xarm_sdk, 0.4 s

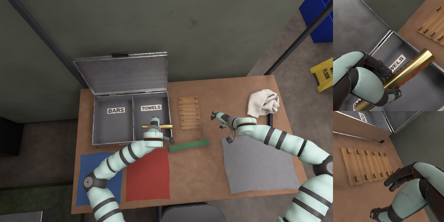R 564 -174 965, 1 1 -100, 84 54 1, 45, tips 13 11 104, 18 68 105, 3 68 105. L 563 133 977, 2 0 -100, -100 0 -2, 15, tips 12 -27 104, 18 -53 105, 3 -55 104. Base. Camera 307 109 1891, 34 -3 -94, -9 -100 0
right.set_servo_cartesian([563.9, -174.1, 965.5, 179.2, 0.1, 122.5])
right.set_gripper_position(469)
right.move_thumb(12.6, 10.7, 104.5)
right.move_index(18.0, 67.8, 105.4)
right.move_middle(3.1, 67.9, 105.5)
left.set_servo_cartesian([562.9, 132.6, 976.6, -179.0, 0.1, -90.2])
left.set_gripper_position(158)
left.move_thumb(12.4, -26.5, 103.9)
left.move_index(17.6, -53.5, 105.0)
left.move_middle(3.4, -54.8, 104.4)
base.move(0.0, 0.0, 0.0)

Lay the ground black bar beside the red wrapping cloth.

right.set_servo_cartesian([559.0, -210.4, 959.7, 179.4, 0.3, 138.9])
right.set_gripper_position(473)
right.move_thumb(12.5, 10.6, 104.9)
right.move_index(17.9, 68.0, 104.8)
right.move_middle(3.1, 68.1, 105.5)
left.set_servo_cartesian([562.6, 132.5, 978.5, -178.9, 0.1, -90.2])
left.set_gripper_position(2)
left.move_thumb(15.3, -46.5, 96.6)
left.move_index(16.9, -38.5, 99.0)
left.move_middle(3.0, -49.0, 102.0)
